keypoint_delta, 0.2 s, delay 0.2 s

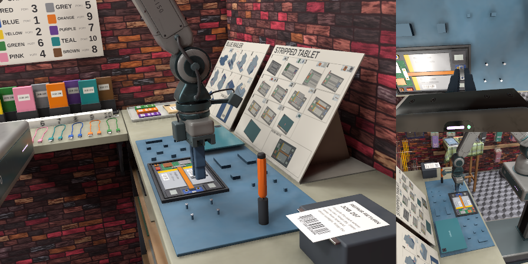R -21 307 764, 0 100 0, 29 0 -96, 10. Base. Camera 359, -2 28 96, 100 8 0

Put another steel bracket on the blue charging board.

R483515507500499496496499504 B500500500
